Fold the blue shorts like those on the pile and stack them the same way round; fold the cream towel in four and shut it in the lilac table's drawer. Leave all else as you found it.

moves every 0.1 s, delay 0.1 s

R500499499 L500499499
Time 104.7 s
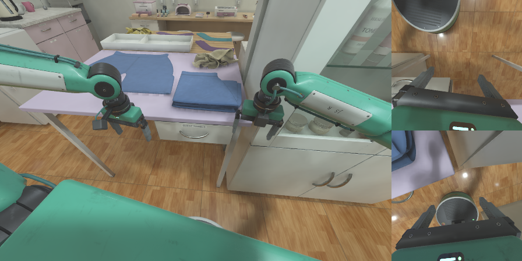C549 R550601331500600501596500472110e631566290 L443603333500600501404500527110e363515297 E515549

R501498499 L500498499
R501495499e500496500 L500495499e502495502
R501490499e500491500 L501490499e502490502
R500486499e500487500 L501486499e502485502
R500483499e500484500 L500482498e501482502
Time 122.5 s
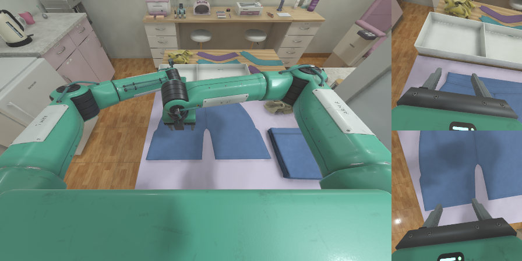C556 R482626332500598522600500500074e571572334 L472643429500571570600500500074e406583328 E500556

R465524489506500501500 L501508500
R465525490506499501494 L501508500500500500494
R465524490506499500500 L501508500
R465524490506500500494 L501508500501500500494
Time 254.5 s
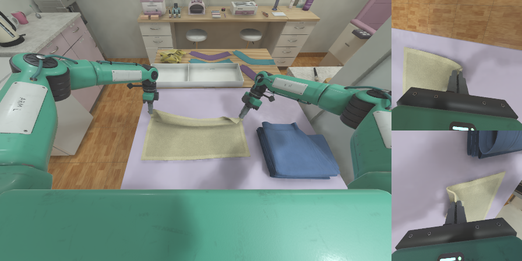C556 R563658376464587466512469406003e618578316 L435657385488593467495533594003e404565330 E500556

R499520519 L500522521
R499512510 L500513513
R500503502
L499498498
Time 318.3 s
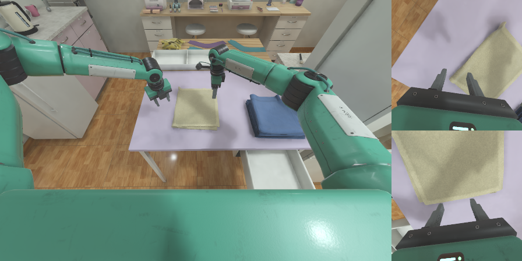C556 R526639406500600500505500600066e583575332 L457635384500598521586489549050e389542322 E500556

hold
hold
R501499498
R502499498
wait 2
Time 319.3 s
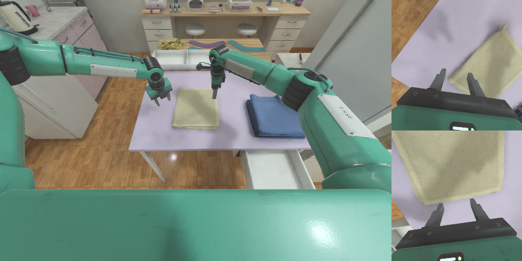C556 R526641406500600500505500600066e583576332 L459635387500598519581489558054e392543324 E500556

R501514500 L512505514497483498500
R501512500 L511505513497483498500
R500511500 L511507512497483498504
R500512499 L511509513497483498500
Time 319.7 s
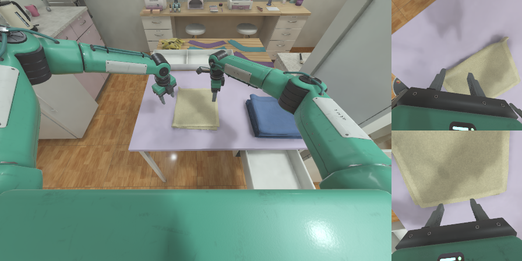C556 R526647406500600500505500600066e581578332 L463638393499599514563490577058e400546328 E500556

R500513499 L511510513497483498500
R501513500 L512512513497483498500
R500513500 L512513514498483499504e527515509
R500513499 L511515513497483498500e528517509
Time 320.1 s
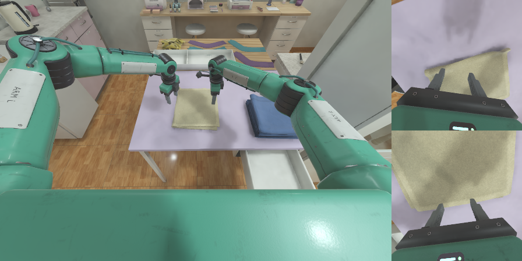C556 R526654407500600500505500600066e579581331 L468644399498600508541493591062e410553332 E500556

R500512499 L511515513497484498500
R500512499 L511518513497484498500
R500512499 L512521513498484499504
R501513499 L512530513498485499500
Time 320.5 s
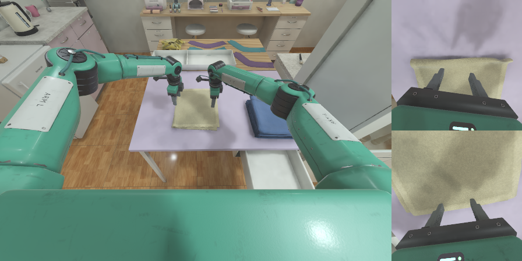C556 R526660407500600500505500600066e577585331 L473653405500600503517497598066e421562335 E500556

R501513499 L512537512497487500500
R500513499 L507532507498492500500
R500513499 L503521501
R499511498 L499511499
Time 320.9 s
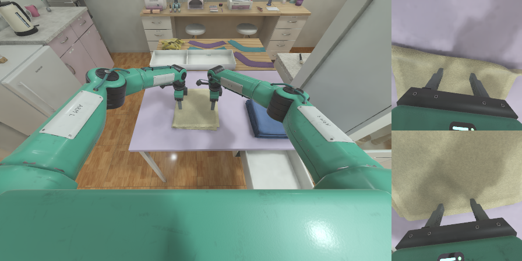C557 R526666407500600500505500600066e574588330 L476666409500600499504501600066e432575334 E500556

R499508497 L499508498
R500505498 L499504499
R500504498 L500503499
hold
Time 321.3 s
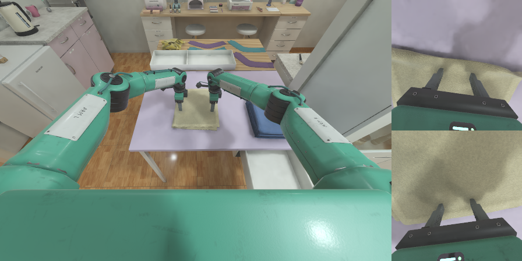C556 R526669408500600500505500600066e573589330 L476669410500600500505500600066e434577334 E500556

hold
R500503498500500500490 L499502499500500500490
R500503498499500500490 L499502498500500500490
R500503498499500500500
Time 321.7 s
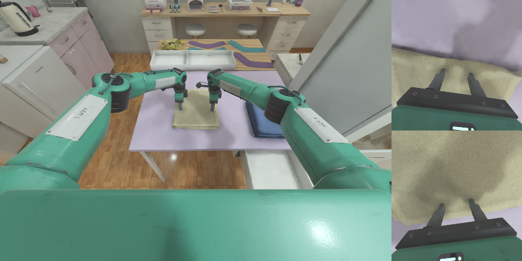C556 R526669408500600500504500600056e573589331 L476669410500600500504500600056e433577335 E500556

R500503498500500500503 L499502498500500500503
R501503498500500500495 L500502498500500500494
hold
hold
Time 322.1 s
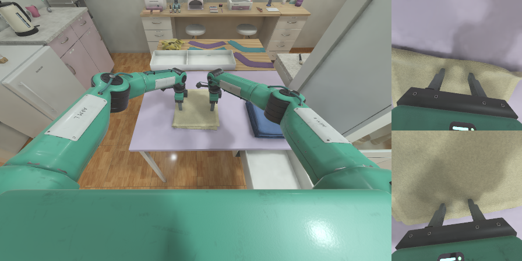C556 R526669408500600501504499600052e573589331 L476669410500600501504499600051e433577335 E500556

hold
R500503498499500500490 L499502498500500500492
R500503498499500500490
R500503498500500500503
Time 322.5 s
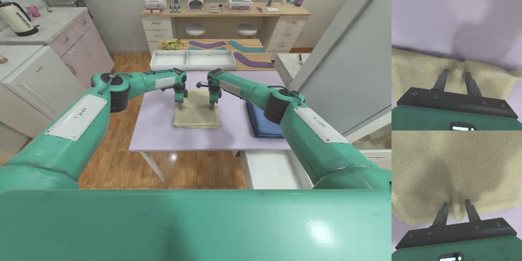C556 R526669408500600500504500600042e573589331 L476669410501600501504499600043e433577335 E500556

R500503498500500500494 L499502498499500500493
R500503498500500500490
hold
hold
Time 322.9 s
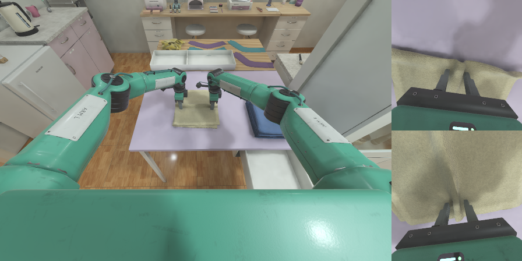C556 R526669408500600501504499600035e573589331 L476669410501600500504500600036e433577335 E500556

R500503498499500500494 L499502499500500501493
hold
hold
R500503498500500500492 L499502498500500500492
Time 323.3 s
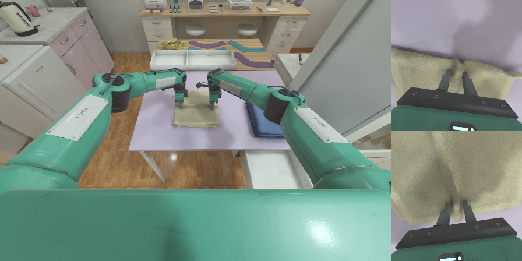C556 R526669408500600500504500600030e573589331 L476669410500600500504500600030e434577335 E500556

hold
hold
R501503498500500500491 L499502498500500500493
hold
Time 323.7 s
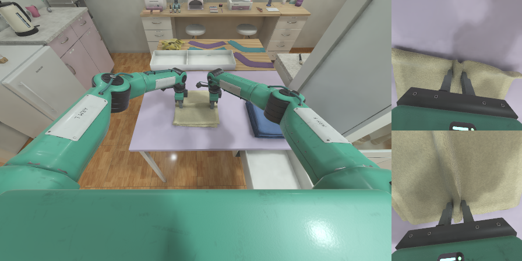C556 R526668408500600501504499600016e573589331 L476669410500600500504500600017e434577335 E500556

R501504498
R501504498499501499492 L499502498500501500491
R501504498499501499492 L499502498500501500491
R501504498500500500494 L499502498500500500494
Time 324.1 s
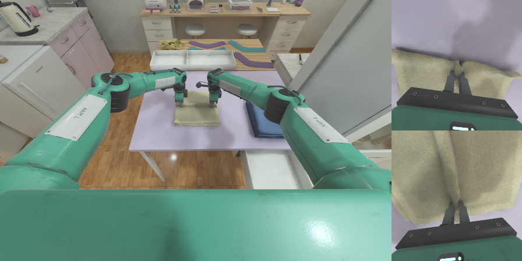C556 R526668408500600500505500600012e573589331 L476669410500600501505499600011e433577335 E500556

R501504498500500500494 L499502498499500500494
R501504498500500500495 L499502498499500500495
R501504498499500500495 L499502498500500500495
R501504498499500500495 L499502498500500500495
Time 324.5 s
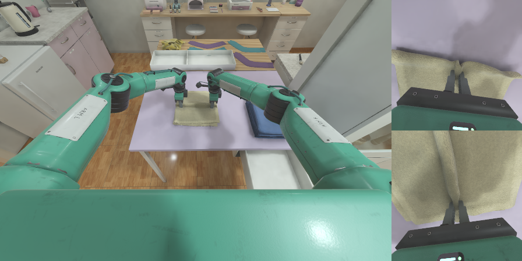C556 R526668408500600500505500600011e573589331 L476669410501600500505499600010e433577335 E500556

hold
hold
hold
hold
R501498498 L499497498e505496502
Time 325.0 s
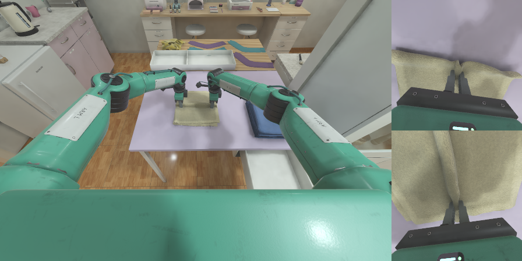C556 R526668408500600500505500600011e573589331 L476669410501600500505500600010e433577335 E500556

R501492497 L499491498e501493502
R501488498 L500486499500499501500
R500483498 L499483498
R499475498 L499475498
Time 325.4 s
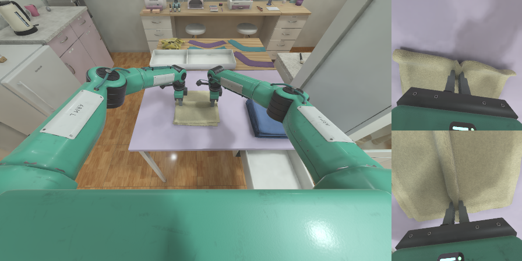C557 R526663407500600500505500600010e576586330 L476663409500600500504500600009e431572335 E500556

R500467498 L499468498
R500464499 L499464498
R501464499 L500464498e497479501
R500464499 L500464499
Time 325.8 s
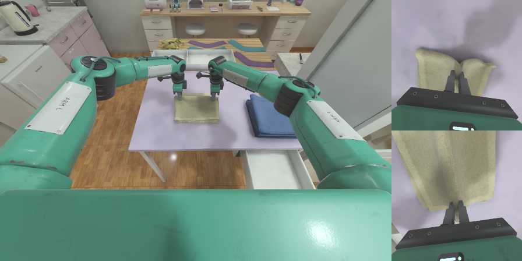C556 R526649407500600500505500600010e580579332 L476649409500600501504499600009e427562335 E500556

R500464499 L500464499
R500465498 L499465499
R500464499 L499465498
R500465499 L499465499e500484499
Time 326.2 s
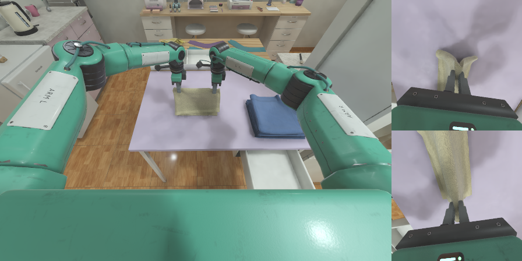C556 R526634407500600500505500600010e583572332 L476634409500600500504500600009e424554335 E500556

R501465498500499500500 L500465497e502483500
R504467493500498500500 L504466490500498500500e499481499
R507469489500496500500 L508467481500496500500e494479497
R509472486500495500500 L510470476500495500500e493479496
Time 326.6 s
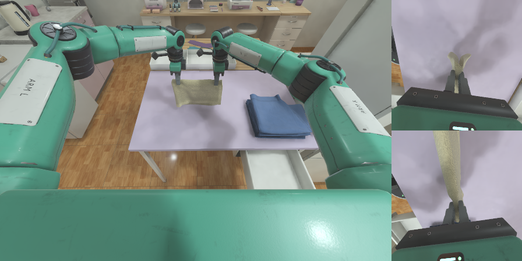C557 R528620405500600500502500600010e587565332 L478620405500600501502499600009e421543333 E500556

R510475485500496500500 L510473474500495500500
R511479484500496500500 L511479474499495500500
R511484483500495500500 L511485474499495500500
R511488482500495500500 L512490472499494500500
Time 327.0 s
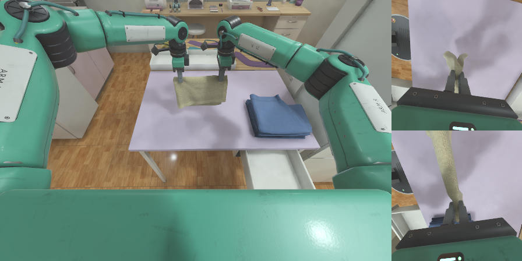C556 R532611398500600500495500600010e596561330 L482611395500600500495500600009e416535331 E500556

R512491480499495500500 L513492471500494500500
R512492478499494500500 L513494470500495500500e499489497
R513493478500494500500 L513494469500495500500e501488497
R514494477500495500500 L514494468500494500500e501490497
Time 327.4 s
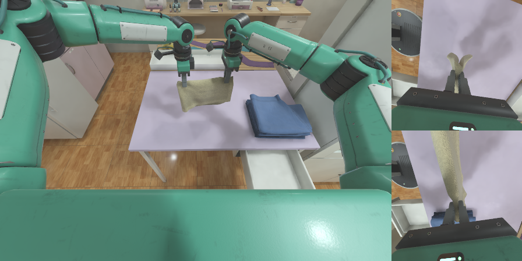C556 R537608390500600500487500599010e605561326 L488608382500600501487499599009e415530330 E500556

R515495475500495500500 L515495467499494500500e502493498
R515495474500494500500 L515496466499494500500e503492498
R515496473499494500500 L515497465500494500500e504492498
R515497471499494500500 L516497464500494500500e505492498
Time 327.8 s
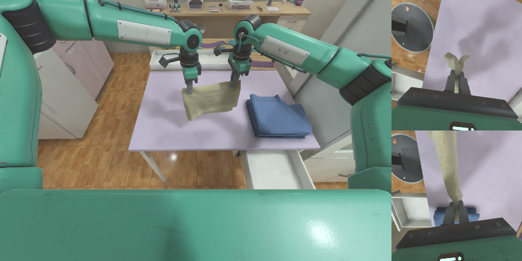C556 R544606379500600500479500598010e616560320 L495606368500600500479500598009e415525328 E500556

R515498472500495500500 L515498465500495500500e507493499
R509498482500497500500 L509498478e505496500
R503499493 Le502501501
L498500499499499499500
